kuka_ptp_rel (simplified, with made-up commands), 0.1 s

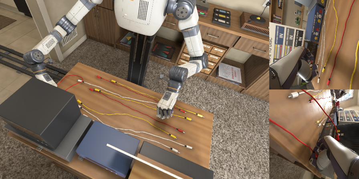R joints 23 39 -21 80 74 -61 -100, 603 -306 827, 53 -9 -84, 1 100 -10, 2, tips 18 35 106, 19 57 108, 7 45 62, -10 43 56, -22 42 51. L joints -5 36 -3 125 16 -70 -18, 484 337 901, 26 46 -85, -87 50 0, 5, tips 18 -33 106, 18 -62 108, 6 -43 74, -10 -40 66, -21 -39 59. Torso joints 751. Camera 900 251 1572, -60 -15 -79, -36 93 10

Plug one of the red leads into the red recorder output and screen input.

R: GRIP(0.1)
R: SET_thumb({thumb_x 0.2, thumb_y 1.0, thumb_z -1.0})
R: SET_index({index_x 0.2, index_y -2.1, index_z -1.0})
L: GRIP(5.2)
